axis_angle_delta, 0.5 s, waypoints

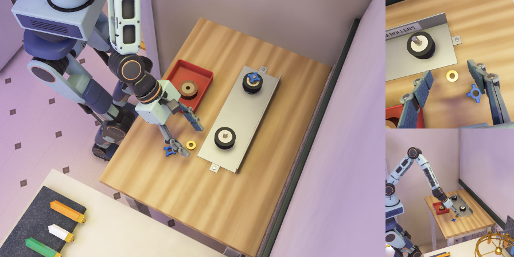R 480 -340 53, 55 -13 -82, -22 -98 1, 73. Camera 585 -753 985, -10 43 -90, 97 24 0

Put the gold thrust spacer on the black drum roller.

position: 0.1 0.0 -2.6; gripper: 4.4
